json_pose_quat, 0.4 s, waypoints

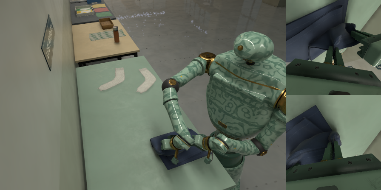R 517 -102 908, 4 -54 -84, 87 -40 30, 8. L 409 -46 915, 25 -77 -59, 59 -36 72, 7. Base. Camera 973 351 1791, -46 -63 -63, -80 61 -3
{"right": {"position": [0.517, -0.102, 0.908], "rotation": [0.254, 0.826, 0.486, -0.128], "gripper": 0.008}, "left": {"position": [0.409, -0.046, 0.915], "rotation": [0.452, 0.824, 0.339, -0.036], "gripper": 0.007}, "base": [0.000, 0.000, 0.000]}

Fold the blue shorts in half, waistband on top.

{"right": {"position": [0.517, -0.093, 0.886], "rotation": [0.309, 0.795, 0.485, -0.194], "gripper": 0.006}, "left": {"position": [0.410, -0.031, 0.898], "rotation": [0.506, 0.783, 0.349, -0.091]}}
